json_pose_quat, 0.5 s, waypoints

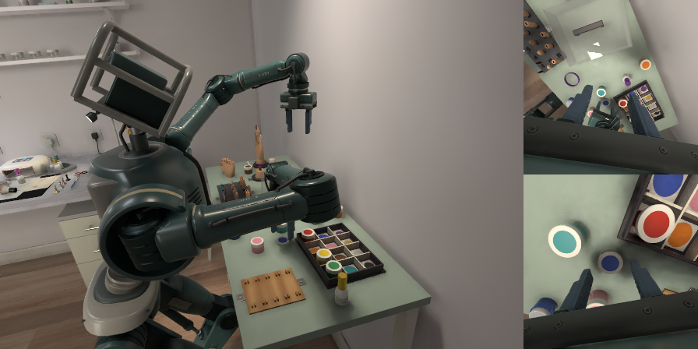R 374 33 43, 0 0 -100, 55 -83 0, 57. L 502 198 321, 0 1 -100, 72 -69 -1, 54. Base. Camera 154 -710 596, 20 89 -41, 96 -25 -7
{"right": {"position": [0.374, 0.033, 0.043], "rotation": [0.001, -0.957, -0.289, 0.001], "gripper": 0.057}, "left": {"position": [0.502, 0.198, 0.321], "rotation": [0.005, -0.920, -0.393, 0.000], "gripper": 0.054}, "base": [0.000, 0.000, 0.000]}

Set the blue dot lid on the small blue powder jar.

{"right": {"position": [0.373, 0.034, 0.013]}}
